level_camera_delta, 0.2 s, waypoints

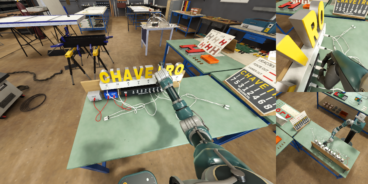R 179 515 583, -33 81 48, 94 30 14, 1, tips 18 34 107, 19 56 108, 6 45 63, -10 43 56, -22 42 51. Base. Head -11 46. Camera 667, 0 72 70, 100 0 0

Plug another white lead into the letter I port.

R498500505500500500499t501508496i501491495m500500501r500500500l500500500 B500500500 E504501
